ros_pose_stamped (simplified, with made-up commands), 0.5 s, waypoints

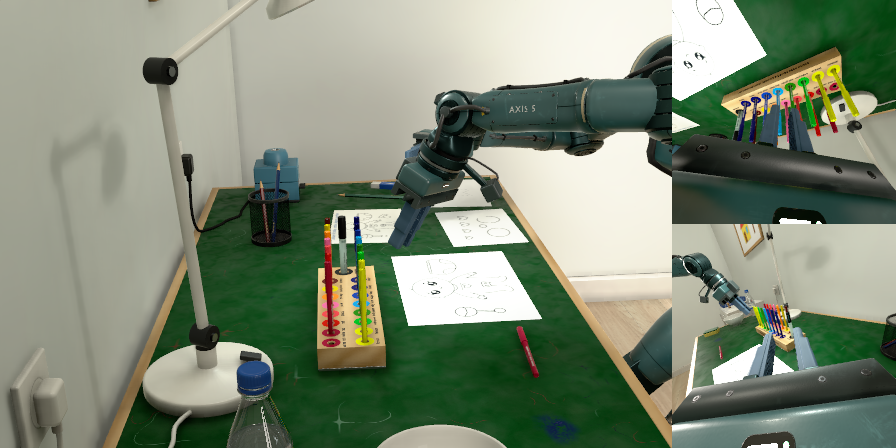R 539 -164 178, 54 84 0, 84 -54 -1, 26. L 587 219 157, 42 -11 -90, 55 82 15, 14. Base. Camera 624 1404 594, 5 -94 -33, -100 -3 -4
right_pose: {position: {x: 0.5394, y: -0.1641, z: 0.1781}, orientation: {x: -0.622, y: -0.337, z: -0.619, w: 0.341}}
right_gripper: {position: 0.0264}
left_pose: {position: {x: 0.5868, y: 0.2186, z: 0.1567}, orientation: {x: 0.298, y: 0.928, z: 0.010, w: 0.224}}
left_gripper: {position: 0.0141}
base: {forward: 0.0000, left: 0.0000, turn_left: 0.000}

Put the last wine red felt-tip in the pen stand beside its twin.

right_pose: {position: {x: 0.5393, y: -0.1643, z: 0.1778}, orientation: {x: -0.623, y: -0.337, z: -0.619, w: 0.340}}
left_pose: {position: {x: 0.5057, y: 0.1974, z: 0.1243}, orientation: {x: 0.483, y: 0.863, z: 0.145, w: -0.004}}
base: {forward: 0.0000, left: -0.0001, turn_left: 0.000}
